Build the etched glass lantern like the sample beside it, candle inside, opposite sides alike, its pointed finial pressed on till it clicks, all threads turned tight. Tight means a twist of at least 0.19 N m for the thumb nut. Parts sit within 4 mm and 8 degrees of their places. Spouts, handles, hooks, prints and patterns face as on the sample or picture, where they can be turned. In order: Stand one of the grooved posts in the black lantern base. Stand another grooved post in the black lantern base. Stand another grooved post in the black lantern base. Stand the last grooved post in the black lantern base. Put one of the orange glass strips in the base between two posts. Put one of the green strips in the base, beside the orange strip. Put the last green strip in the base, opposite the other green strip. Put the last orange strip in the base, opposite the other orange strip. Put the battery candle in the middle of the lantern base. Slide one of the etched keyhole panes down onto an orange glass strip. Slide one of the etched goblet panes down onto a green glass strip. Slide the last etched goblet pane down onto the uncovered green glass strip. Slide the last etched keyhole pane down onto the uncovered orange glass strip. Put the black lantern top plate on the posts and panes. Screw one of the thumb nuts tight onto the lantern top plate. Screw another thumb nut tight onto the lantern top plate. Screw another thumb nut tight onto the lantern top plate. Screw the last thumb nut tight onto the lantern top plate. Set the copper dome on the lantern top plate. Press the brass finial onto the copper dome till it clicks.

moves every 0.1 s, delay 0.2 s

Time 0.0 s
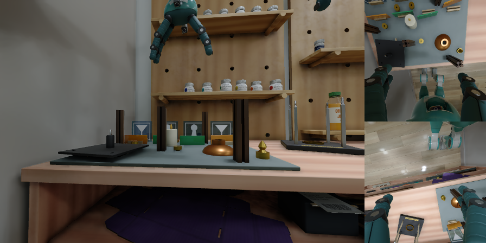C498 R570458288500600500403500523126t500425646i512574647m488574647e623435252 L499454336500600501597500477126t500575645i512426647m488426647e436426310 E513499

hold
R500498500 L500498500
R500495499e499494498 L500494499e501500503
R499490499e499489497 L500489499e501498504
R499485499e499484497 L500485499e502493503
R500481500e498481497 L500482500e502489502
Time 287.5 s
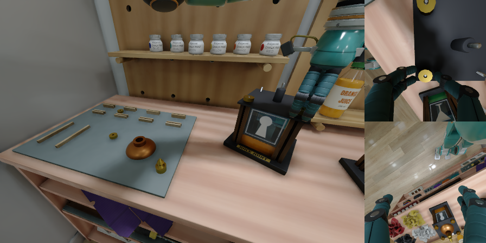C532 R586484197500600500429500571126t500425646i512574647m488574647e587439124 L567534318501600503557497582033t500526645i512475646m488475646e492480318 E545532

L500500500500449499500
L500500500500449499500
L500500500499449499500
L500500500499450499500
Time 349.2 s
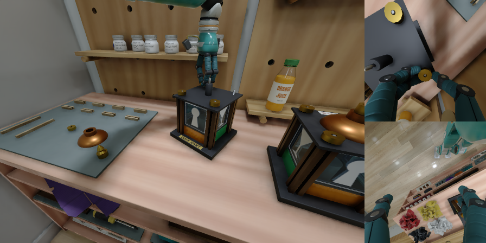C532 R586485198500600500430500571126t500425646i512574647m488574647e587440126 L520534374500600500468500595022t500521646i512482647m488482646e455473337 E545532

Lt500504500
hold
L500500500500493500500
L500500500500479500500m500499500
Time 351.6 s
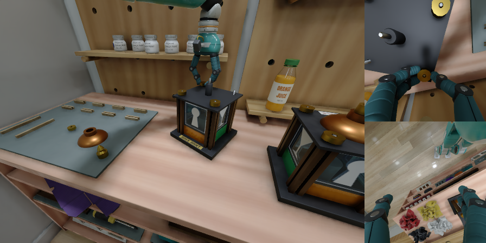C532 R586485199500600499430500571126t500425646i512574647m488574647e587440126 L519534375500600501427500569018t500518646i512483646m488483646e454473337 E545532

L500499499500526500500t500501500i500499500m500499500
L500500499500513500500t500502500i500497500m500497500
Lt500503500i500496500m500496500
Lt500506499i500494500m500493500
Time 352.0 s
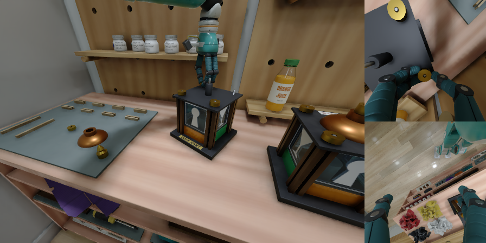C532 R586485198500600500430500571126t500425646i512574647m488574647e587440126 L519534374500600501466499594021t500521646i512481647m488482646e454473337 E545532

Lt500506499
Lt500503499
L500500500500499500500
L500500500500488500500
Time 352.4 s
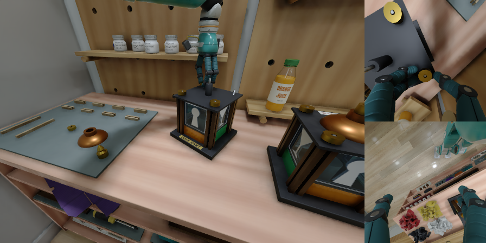C532 R586485199500600500430500571126t500425646i512574647m488574647e587440126 L520534374500600501467499594033t500526646i512476647m488476646e454473337 E545532

L500500500500473500500
L500500500500462500500
L500500500500456500500
L500500500500453500500
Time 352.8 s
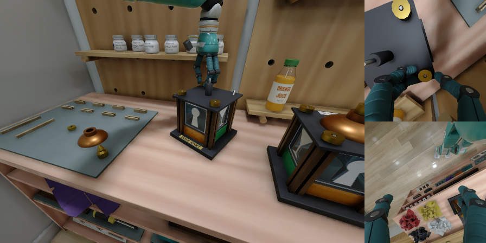C532 R586485199500600500430500571126t500425646i512574647m488574647e587440126 L520534374500600501443500582034t500526645i512475647m488475646e454473337 E545532

L500500500500452500500t500498500i500503500m500502500
L500500500500452500500t500496500i500505500m500504500
L500500500500453500500t500496500i500505500m500504500e500497500
L499500500500462500500t500496500i500505500m500504500
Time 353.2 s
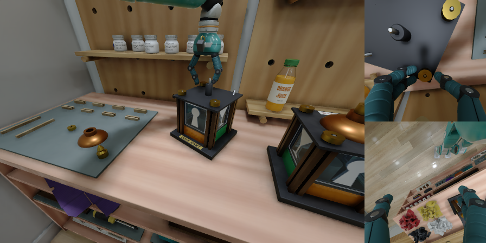C532 R586485199500600500430500571126t500425646i512574647m488574647e587440126 L520534374500600501407500536033t500526645i512476647m488475646e454474337 E545532

L499499501500474500500t500496500i500505500m500504500
L500500500499487500500t500496500i500505500m500504500
L500500500499499500500t500496500i500500499m500504500
L500500500500512500500t500501500i500500499m500504500
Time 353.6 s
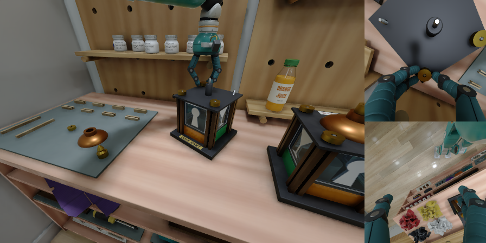C532 R586485198500600500430500571126t500425646i512574647m488574647e587440126 L519534374500600501402500479022t500520645i512482647m488481646e455473337 E545532

L500500500500523500500m500501500
L500500500500533500500t500495498i500506499m500503499
L500500500500541500500t500489496i500510497m500507497
L500500499500545500500t500486496i500512497m500509497
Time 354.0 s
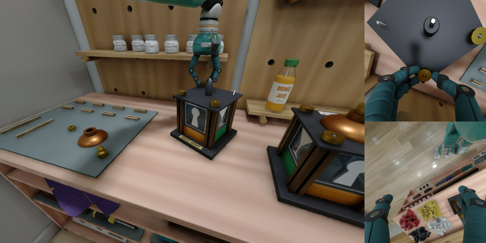C532 R586485199500600499430500571126t500425646i512574647m488574647e587440126 L519534375500600500400500501021t500521645i512481646m488483647e455473337 E545532

L500500499500546500500t500488496i500510497
L500499499500546500500t500489496
L500500499500545500500t500490496i500509497m500507497
L500500499500540500500t500496499i500504499m500503499
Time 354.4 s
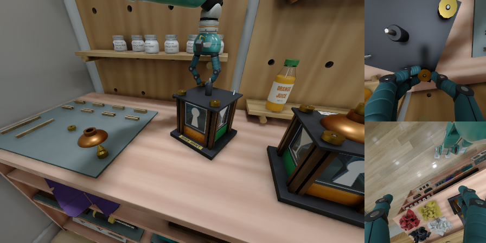C532 R586485199500600499430500571126t500425646i512574647m488574647e587440126 L519534375500600501421500562017t500518645i512483646m488484646e455473337 E545532

L499500499500533500500t500501500i500499500m500499500
L499500499500521500500t500502500i500498500m500498500
Lt500502500i500497500m500497500
Lt500503500i500496500m500496500
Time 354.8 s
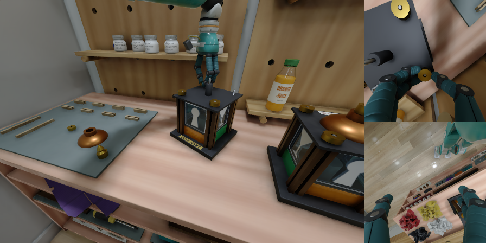C532 R586485198500600500430500571126t500425646i512574647m488574647e587440126 L520534375500600501461499592019t500519645i512483647m488484646e455473337 E545532

Lt500506500i500493500m500493500
L500500500500500500500t500505500m500493500
Lt500503500m500496500
L500499500500496500500
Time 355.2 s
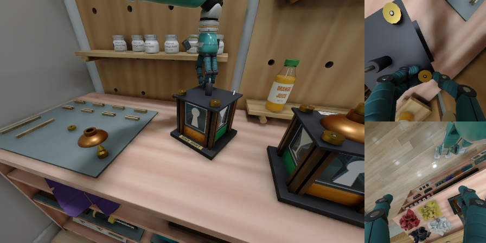C532 R586485199500600500430500571126t500425646i512574647m488574647e587440126 L519534374500600501468499595030t500525645i512477647m488478646e454473337 E545532

L500499500500482500500
L500500500500468500500
L500500500500458500500
L500500500500454500500
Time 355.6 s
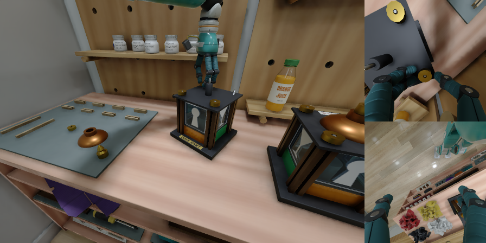C532 R586485198500600500430500571126t500425646i512574647m488574647e587440126 L519534374500600501452499588034t500526645i512475647m488475646e454473337 E545532

L500500500500452500500
L500500500500452500500t500495500i500505500m500504500
L500500500500452500500
L500500500500455500500t500495500i500505500m500504500
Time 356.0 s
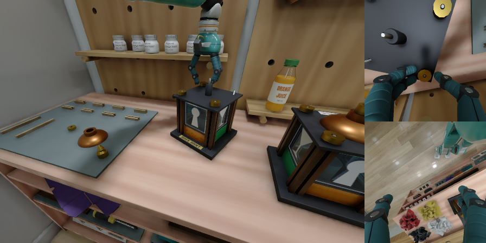C532 R586485198500600500430500571126t500425646i512574647m488574647e587440126 L519534374500600501408500538034t500526645i512475647m488475646e454473337 E545532

L501500500500466500500t500495500i500505500m500504500
L501500500500479500500t500495500i500505500m500504500
Lt500499500i500505500m500504500
L501500500500504500500t500501500i500505500m500504500
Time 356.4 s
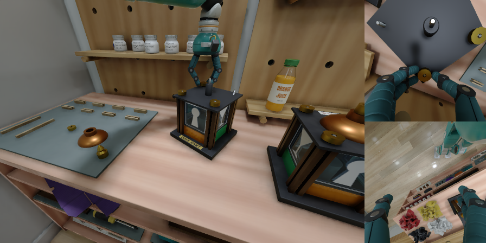C532 R586485199500600500430500571126t500425646i512574647m488574647e587440126 L519534374500600501401500485024t500521646i512480647m488480646e455473337 E545532

L501500500500517500500t500497499i500501499m500501500
L500500500500528500500t500489497i500505498m500504499
L499500500500537500500t500483494i500509496m500507497
L500500500500543499500t500481493i500512496m500511496
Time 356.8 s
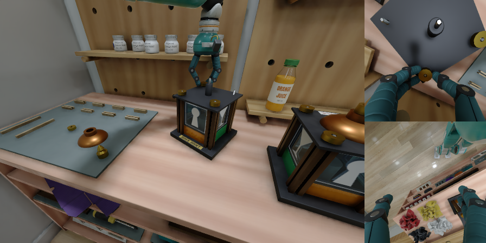C532 R586485199500600500430500571126t500425646i512574647m488574647e587440126 L520534374500600501400500494021t500521646i512484647m488483647e455473337 E545532

L501500500500545500500t500483493
L501500500500546500500t500483493i500513496m500512496
L501500500500546500500
L501500500500544500500t500489496i500508497m500508497
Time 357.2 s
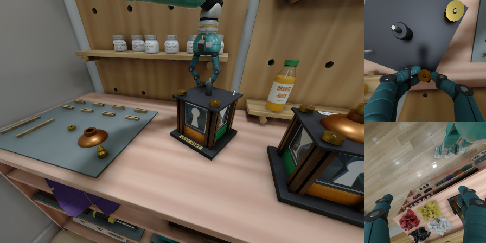C532 R586485199500600500430500571126t500425646i512574647m488574647e587440126 L519534374500600501411500546017t500518646i512484646m488483646e455473337 E545532

L501500500500538500500t500497499i500502499m500502499
L500500499500529500500t500501500i500499500m500499500
L500500499500515500500t500502500i500498500m500497500
L500500500t500503500i500496500m500496500
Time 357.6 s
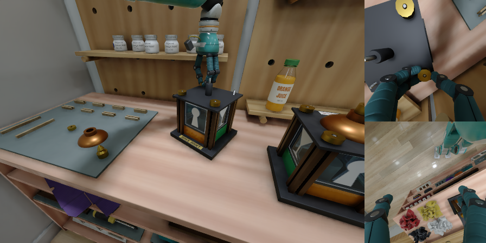C532 R586485198500600500430500571126t500425646i512574647m488574647e587440126 L520534375500600501460500592019t500519646i512484647m488482646e455473337 E545532

Lt500504500i500494500m500494500
Lt500506499i500493500
L500500500500500500500t500504499
hold
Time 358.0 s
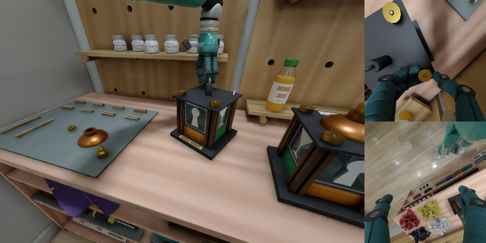C532 R586485198500600500430500571126t500425646i512574647m488574647e587440126 L520534374500600501468500595028t500524646i512479647m488477646e455473337 E545532

L500500500500491500500m500499500
L500500500500476500500
L500500500500463500500
L500500500500456500500
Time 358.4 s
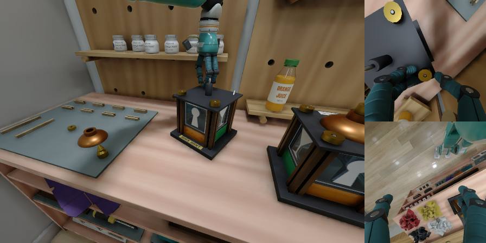C532 R586485199500600500430500571126t500425646i512574647m488574647e587440126 L520534374500600501459500591034t500527645i512475647m488475647e455473337 E545532

L500500500500453500500
L500500500500452500500i500501500m500501500
L500500500500452500500t500496500i500505500m500505500
L499500500499452500500
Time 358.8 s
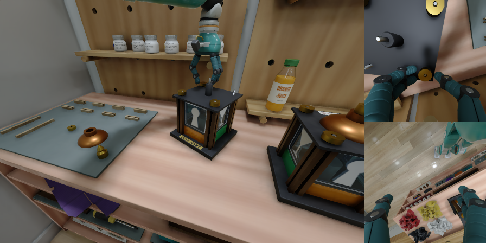C532 R586485199500600500430500571126t500425646i512574647m488574647e587440126 L520534374500600501412500548034t500527645i512475647m488475647e455473337 E545532

L499500500499459500500t500496500i500505500m500505500
L499500500500470500500t500496500i500505500m500505500
L500500500500484500500t500496500i500505500m500505500
L500500500500497500500t500496500i500505500m500505500
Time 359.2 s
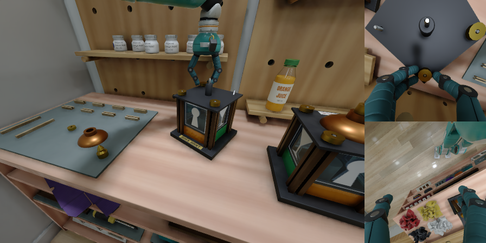C532 R586485199500600500430500571126t500425646i512574647m488574647e587440126 L520534374501600500400501492026t500523645i512480647m488480647e455474337 E545532

L500500500500510500500t500501500i500501500m500502500
L500501500500521500500t500494498i500505498m500504498
L500501500500531500500t500488496i500510496m500508497
L500500500500540500500t500484494i500513495m500511496
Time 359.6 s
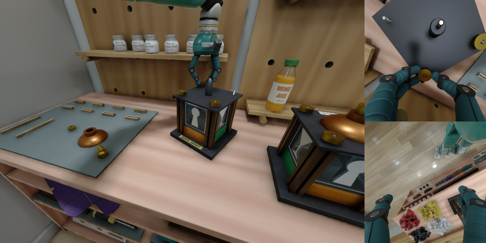C532 R586485199500600500430500571126t500425646i512574647m488574647e587440126 L520534374501600500401501488021t500521645i512482647m488483647e455474337 E545532

L500500500500544500500
L500500499500545500500t500490497i500510497m500507498
L499500499500546500500
L499500499500546500500t500489496
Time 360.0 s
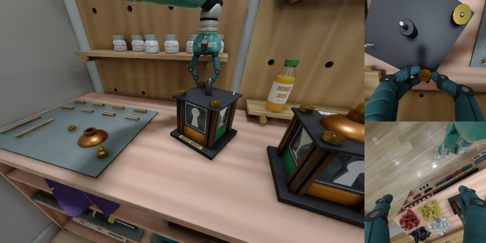C532 R586485199500600499430500571126t500425646i512574647m488574647e587440126 L520534375500600500410500544018t500519645i512483647m488485646e455474337 E545532

L499500499500542500500t500495498i500505498m500504499
L499500499500535500500t500500499i500499500m500500499
L499500500500523500500t500501500i500498500m500498500
L499500500500510500500t500502500i500497500m500497500
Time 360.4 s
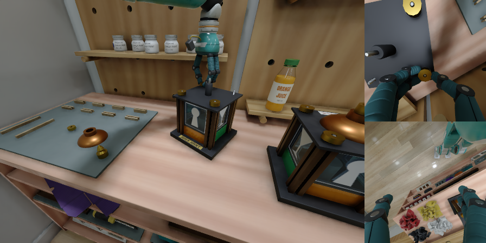C532 R586485199500600500430500571126t500425646i512574647m488574647e587440126 L520534374500600500454500589019t500520645i512483647m488485646e455473337 E545532

Lt500503500i500496500m500496500
Lt500506500i500493500m500492500
Lt500504500
Lt500502500
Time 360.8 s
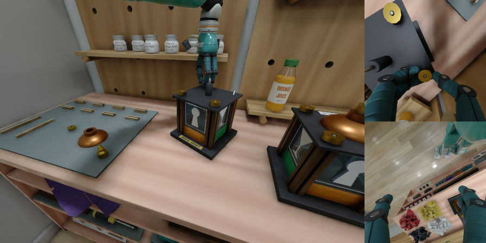C532 R586485199500600500430500571126t500425646i512574647m488574647e587440126 L519534374500600500468500595026t500523645i512479647m488481646e455473337 E545532

L500500500500499500500
L500500500500487500500
L500500500500472500500
L500500500500460500500
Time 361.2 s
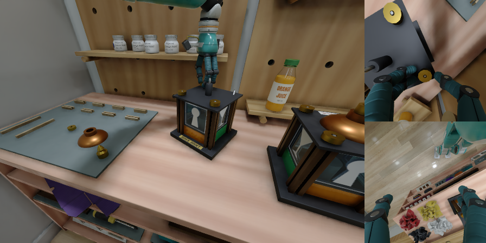C532 R586485199500600500430500571126t500425646i512574647m488574647e587440126 L519534374500600500465500594034t500526645i512475647m488475646e455473337 E545532

L500500500500454500500
L500500500500452500500
L500500500500452500500t500497500i500504499m500503500
L500500500500452501500t500496500i500506499m500504500
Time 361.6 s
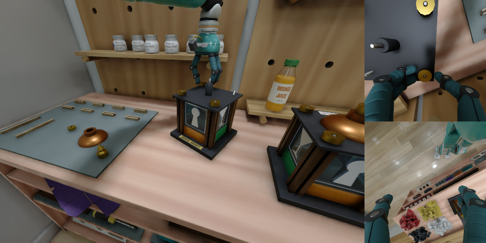C532 R586485199500600500430500571126t500425646i512574647m488574647e587440126 L519534374501600500418500558034t500526645i512474647m488475646e454474337 E545532

L500500500500453501500t500496500i500505500m500504500
L500500500500462500500t500496500i500504500m500504500e500496500
L500500500500475500500t500496500i500504500m500504500
L501499500500489500500t500496500i500505500m500504500
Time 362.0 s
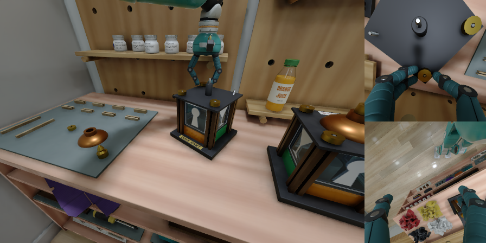C532 R586485199500600500430500571126t500425646i512574647m488574647e587440126 L520534374500600500400500493026t500522645i512479646m488478646e455473337 E545532

L501501500500500500500t500496500m500504500
L500500500500513499500t500501500i500499500m500504500
L500500500500524499500m500504500
L500501500500534500500t500497499i500503499m500501500
